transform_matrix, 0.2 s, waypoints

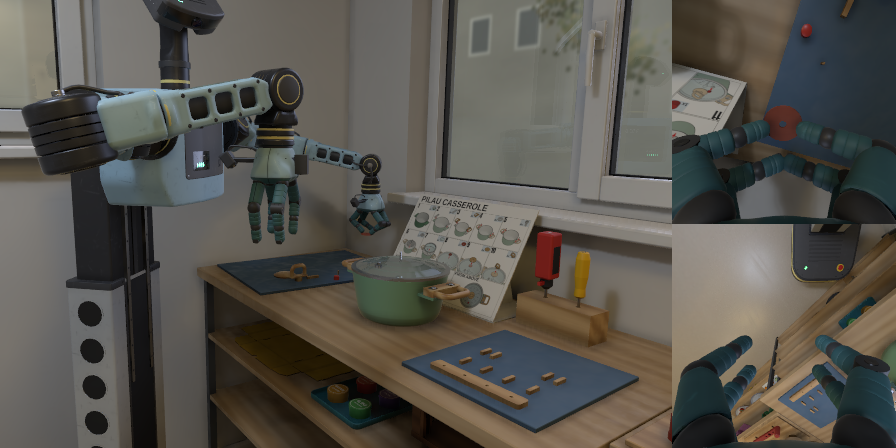R 353 -277 290, 0 0 -100, 0 100 0, 65, tips 19 -41 131, 19 40 131, -19 40 131, -19 -40 131. L 415 551 133, 1 1 -100, -86 51 0, 21, tips 19 18 108, 19 -20 109, -19 -6 108, -19 6 108. Base. Camera 602 -1122 446, -17 97 -16, 98 18 1
right matrix: -1.000 -0.001 -0.002 0.353 -0.001 1.000 -0.003 -0.277 0.002 -0.003 -1.000 0.290; gripper: 0.065; thumb: 0.019 -0.041 0.131; index: 0.019 0.040 0.131; middle: -0.019 0.040 0.131; ring: -0.019 -0.040 0.131
left matrix: -0.511 -0.860 0.010 0.415 -0.860 0.511 0.010 0.551 -0.014 -0.004 -1.000 0.133; gripper: 0.021; thumb: 0.019 0.018 0.108; index: 0.019 -0.020 0.109; middle: -0.019 -0.006 0.108; ring: -0.019 0.006 0.108
base: 0.000 0.000 0.000

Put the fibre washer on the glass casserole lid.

right matrix: -1.000 -0.002 -0.003 0.355 -0.002 1.000 0.002 -0.278 0.003 0.002 -1.000 0.289; index: 0.019 0.041 0.131; middle: -0.019 0.041 0.131
left matrix: -0.633 -0.774 0.003 0.440 -0.774 0.633 -0.001 0.478 -0.001 -0.003 -1.000 0.163; gripper: 0.007; thumb: 0.019 0.014 0.107; index: 0.019 -0.014 0.106; middle: -0.019 -0.003 0.106; ring: -0.019 0.003 0.106
